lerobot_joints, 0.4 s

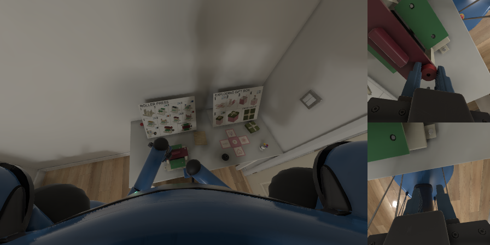R joints -46 -22 114 0 -92 38, 229 -60 93, 0 0 -100, 14 -99 0, 28. L joints -25 -11 112 0 -101 -104, 340 96 130, 0 0 -100, -78 63 0, 27. Torso joints 830. Base. Camera 99 -4 941, 53 -3 -85, -6 -100 0
{"right_j1.pos": -46.3, "right_j2.pos": -22.3, "right_j3.pos": 114.0, "right_j4.pos": -0.2, "right_j5.pos": -91.7, "right_j6.pos": 38.1, "right_grip.pos": 29, "left_j1.pos": -24.8, "left_j2.pos": -10.9, "left_j3.pos": 111.7, "left_j4.pos": 0.0, "left_j5.pos": -100.9, "left_j6.pos": -104.1, "left_grip.pos": 29, "t1.pos": 829.5, "forward.pos": 0.0, "left.pos": 0.0, "turn_left.pos": 0.0}

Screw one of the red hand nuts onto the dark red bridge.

{"right_j1.pos": -46.2, "right_j2.pos": -22.3, "right_j3.pos": 114.1, "right_j4.pos": -0.2, "right_j5.pos": -91.7, "right_j6.pos": 38.1, "right_grip.pos": 29, "left_j1.pos": -24.8, "left_j2.pos": -10.8, "left_j3.pos": 111.6, "left_j4.pos": 0.0, "left_j5.pos": -100.9, "left_j6.pos": -155.2, "left_grip.pos": 0, "t1.pos": 829.5, "forward.pos": 0.0, "left.pos": 0.0, "turn_left.pos": 0.0}
